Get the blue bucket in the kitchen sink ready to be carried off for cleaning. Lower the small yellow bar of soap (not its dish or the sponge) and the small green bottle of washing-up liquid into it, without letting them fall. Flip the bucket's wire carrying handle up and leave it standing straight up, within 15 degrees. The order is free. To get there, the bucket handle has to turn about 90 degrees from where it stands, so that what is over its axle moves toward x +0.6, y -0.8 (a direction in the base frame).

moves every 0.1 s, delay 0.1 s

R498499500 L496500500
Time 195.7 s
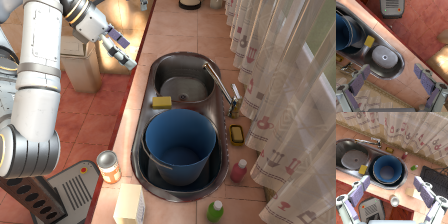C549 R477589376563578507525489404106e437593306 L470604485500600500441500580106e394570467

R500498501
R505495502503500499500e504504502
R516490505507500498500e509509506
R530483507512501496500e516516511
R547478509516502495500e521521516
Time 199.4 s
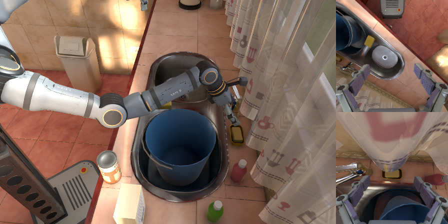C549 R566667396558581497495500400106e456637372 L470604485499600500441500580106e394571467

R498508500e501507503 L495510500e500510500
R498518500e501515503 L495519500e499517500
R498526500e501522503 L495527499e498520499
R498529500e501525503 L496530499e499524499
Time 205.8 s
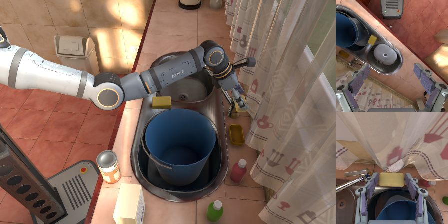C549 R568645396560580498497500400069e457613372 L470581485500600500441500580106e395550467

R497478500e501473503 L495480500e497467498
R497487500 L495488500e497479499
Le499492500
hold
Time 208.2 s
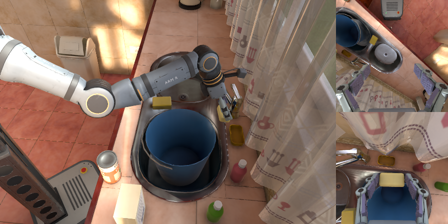C549 R551655388542591497502496400069e451616362 L470574485499600500441500580106e394541467

R452561490499495509500
R460567496501496506500
R467571499502497502500
R472572500502498500500
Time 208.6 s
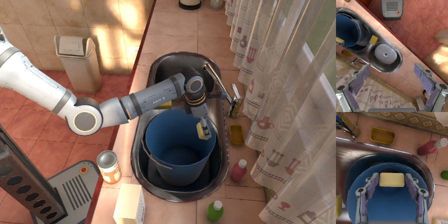C549 R535676384531595497508494400069e442625354 L470574485499600500441500580106e394541467

R475573499502498498500
R477573499502499497500
R480572499502499496500
R485568500502499496500
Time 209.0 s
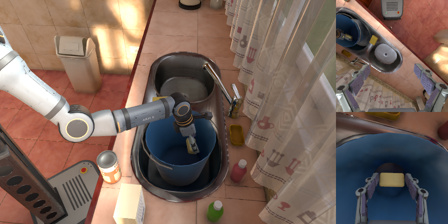C549 R527704384532595500510497401069e433632355 L470574485499600500441500580106e394541467

R489562501502498495500
R494549501501498495500
R497535501501498494500
R499521500500499495500
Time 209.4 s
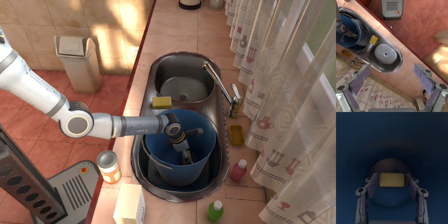C549 R524723383536593503512498401069e433633360 L470574485499600500441500580106e394541467

R499511500500499496500
R498505500
hold
R499498500
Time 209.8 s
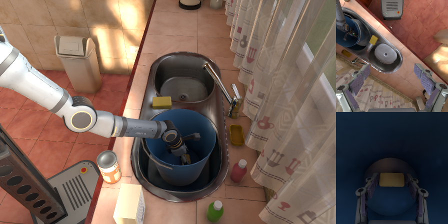C549 R524729384540592503513498401069e434632364 L470574485499600500441500580106e394541467

hold
hold
hold
hold
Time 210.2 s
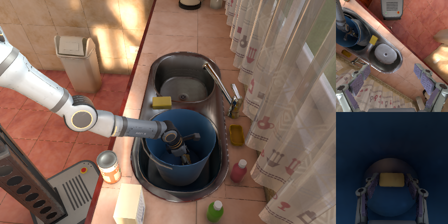C549 R524729384540592503513498401069e435632364 L470574485499600500441500580106e394541467

R498498500
R498500500
R498503500
R498505500
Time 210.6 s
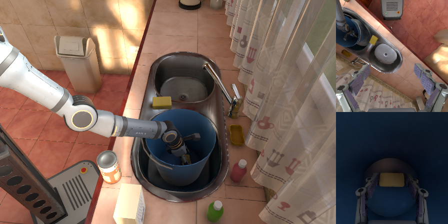C549 R524730384540592503513498401069e435632364 L470574485499600500441500580106e394541467

R498505500
R498505500
R498505500e514489514
R497497500e501499501 Le501503501
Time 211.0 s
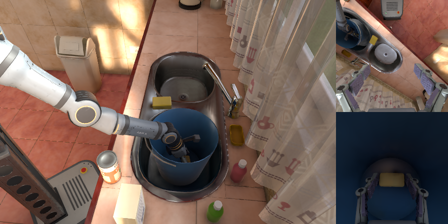C549 R524732384540592504513498401069e438630367 L470574485499600500441500580106e394541467

hold
hold
hold
hold
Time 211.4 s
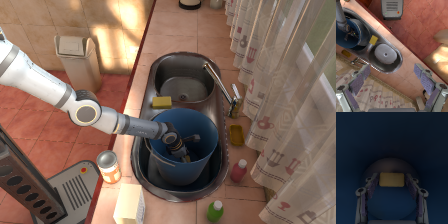C549 R524732384540592503513498401069e438630367 L470575485499600500441500580106e394542467

hold
R497497500500500499512
hold
hold
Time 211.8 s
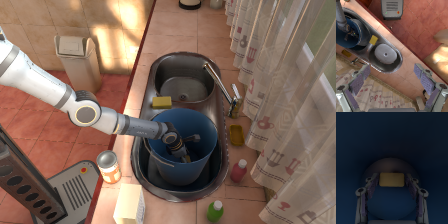C549 R524732384540592503513498401070e437630367 L470574485499600500441500580106e394541467

hold
R498497500
R498494500500501500500
R498490500501502501500
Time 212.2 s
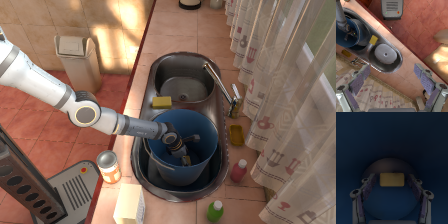C549 R524732384540591503513498401081e437630367 L470574485499600500441500580106e394541467

R498481500502504502500
R499471500503506503500
R500454499504509503500
R502438499505511504489
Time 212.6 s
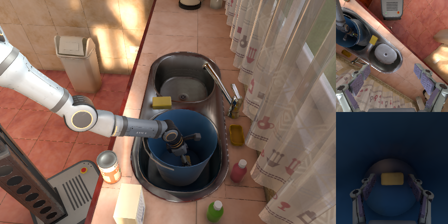C549 R524726384538592503508500400081e433633360 L470574485499600500441500580106e394541467

R504425496505513504500
R507419494505513504500
R509417489504514503500
R511417485503514503500
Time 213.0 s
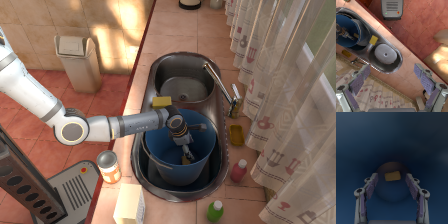C549 R526705383536593503495505400070e431633351 L470574485499600500441500580106e394541467

R511422475502514503500
R512428466501515503500
R513442450500516502500
R514455437499517502500
